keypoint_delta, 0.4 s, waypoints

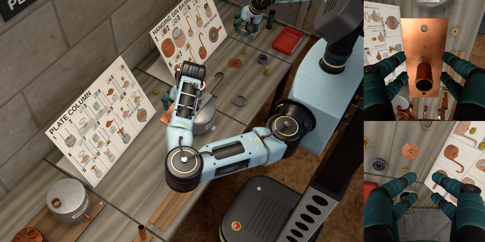R 259 1117 1263, -22 94 25, -96 -26 14, 22, tips 19 -19 131, 19 19 131, -19 19 131, -19 -19 131. L -9 1057 792, -18 97 15, 83 24 -51, 50, tips 19 33 130, 19 -33 131, -19 -33 131, -19 33 131. Base. Camera 1358, 0 82 58, 100 0 0

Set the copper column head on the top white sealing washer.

R501501501504501500495498501t500500500i500500500m500500500r500500500 L596459647530490468555522459t500481495i500532490m500532489r500468490 B500500500
